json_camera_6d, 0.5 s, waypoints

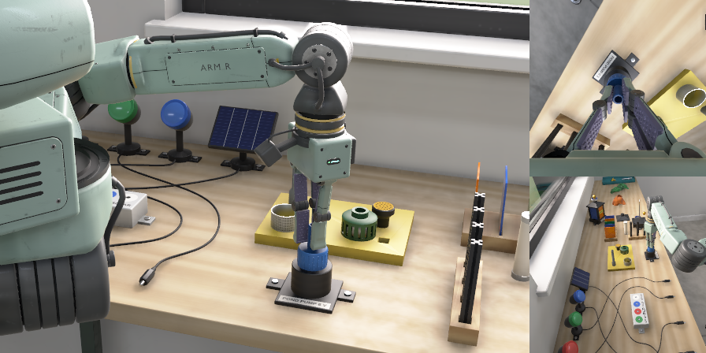R 67 76 1039, -2 91 40, -39 -38 84, 13. Base. Camera 576, 2 -92 -40
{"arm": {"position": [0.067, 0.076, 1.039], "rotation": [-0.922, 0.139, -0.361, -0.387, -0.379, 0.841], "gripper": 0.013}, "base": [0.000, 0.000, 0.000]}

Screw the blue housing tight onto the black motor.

{"arm": {"position": [0.067, 0.076, 1.039], "rotation": [-0.765, -0.273, 0.584, 0.644, -0.295, 0.706], "gripper": 0.000}, "base": [0.000, 0.000, 0.000]}
